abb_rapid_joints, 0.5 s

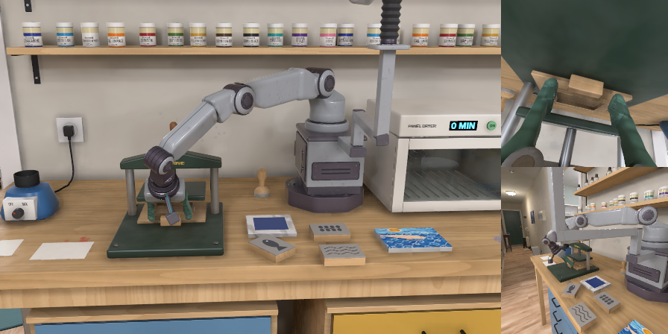R joints -41 88 33 -28 87 -41, 430 235 60, -1 -62 -78, 100 0 -1, 74. Camera 302 1317 491, -6 -96 -28, -100 6 0
MoveAbsJ [-40.6,88.3,33.0,-28.0,86.7,-41.1], vmax, fine, tool0;
g_MoveTo 74.0;

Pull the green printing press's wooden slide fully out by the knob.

MoveAbsJ [-40.1,88.4,35.3,-28.3,84.2,-40.4], vmax, fine, tool0;
